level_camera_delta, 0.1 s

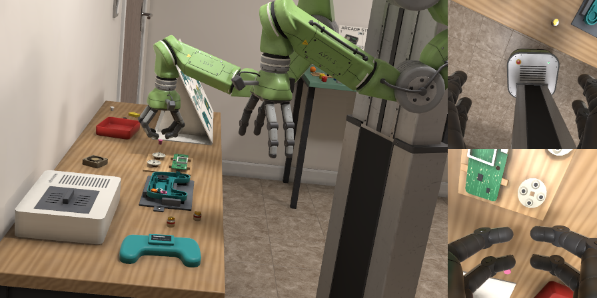R -129 528 1728, -3 100 6, -93 -1 -36, 17, tips 18 -17 130, 18 16 131, -18 16 131, -18 -16 131. L 127 364 1251, 0 100 0, -39 0 92, 126, tips 18 74 147, 18 -74 147, -18 -74 147, -18 74 147. Base. Camera 1380, 3 30 95, 99 -11 0

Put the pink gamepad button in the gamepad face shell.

R498500550501514499501t500500500i500500500m500500500r500500500 B500500500
